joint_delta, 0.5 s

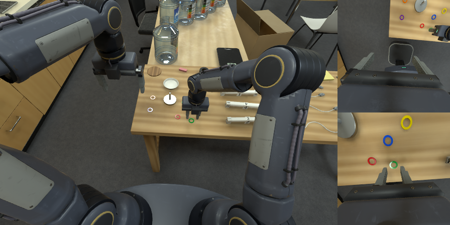R joints -18 48 -4 93 -23 46 33, 494 -84 44, 0 0 -100, 0 -100 0, 37. L joints -22 12 -3 92 -18 84 23, 412 171 308, 0 0 -100, 0 -100 0, 110. Torso joints 514. Camera 45 4 697, 58 3 -81, 6 -100 0

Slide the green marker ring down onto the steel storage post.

R512524500495501482494500
